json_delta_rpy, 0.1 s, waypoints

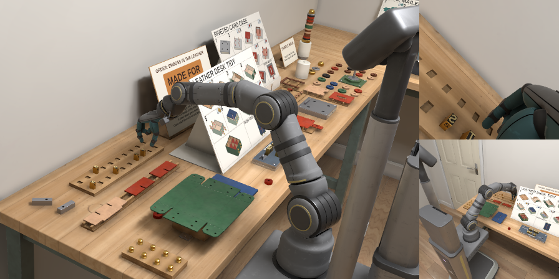R 624 -121 66, 1 0 -100, 100 -5 1, 14, tips 13 21 104, 13 58 105, 5 36 62. Base. Camera -196 1185 887, 38 -80 -46, -87 -48 12

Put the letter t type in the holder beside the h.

{"arm": {"position": {"x": 12.5, "y": -2.2, "z": -16.9}, "rotation": {"roll": -0.2, "pitch": -0.4, "yaw": 0.0}, "grip": 0.18, "thumb": {"thumb_x": -0.2, "thumb_y": -0.9, "thumb_z": -0.4}, "index": {"index_x": -0.4, "index_y": 0.0, "index_z": -0.1}, "middle": {"middle_x": -0.1, "middle_y": 0.4, "middle_z": -1.1}}, "base": {"forward": 0.2, "left": 0.9, "turn_left": 0.0}}
